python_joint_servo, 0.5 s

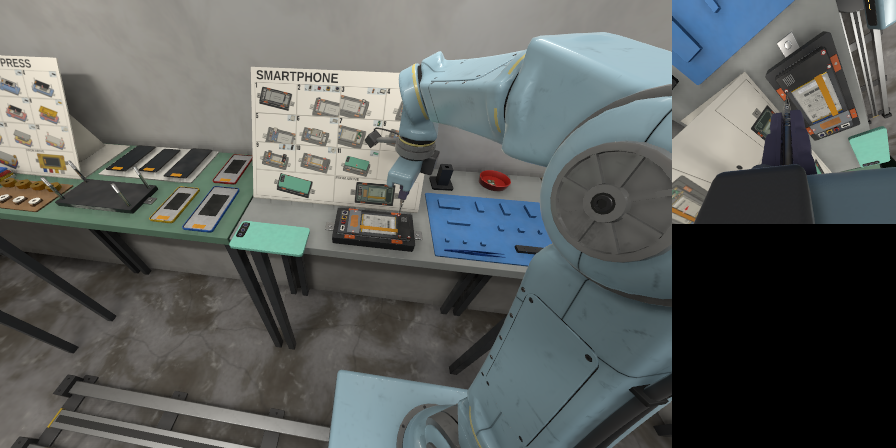R joints -27 7 -12 100 -25 87 100, 451 111 99, 0 -2 -100, -93 36 -1, 7. Torso joints 258. Base. Head 8 46. Camera 19 196 426, 69 10 -72, 14 -99 0
arm.servo_j([-0.470, 0.122, -0.209, 1.744, -0.437, 1.527, 1.748])
arm.gripper.move(0.007)
torso.move(0.258)
base.move(0.000, 0.000, 0.000)
head.move(0.141, 0.802)

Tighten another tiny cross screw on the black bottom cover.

arm.servo_j([-0.476, 0.121, -0.219, 1.729, -0.445, 1.551, 1.865])
arm.gripper.move(0.000)
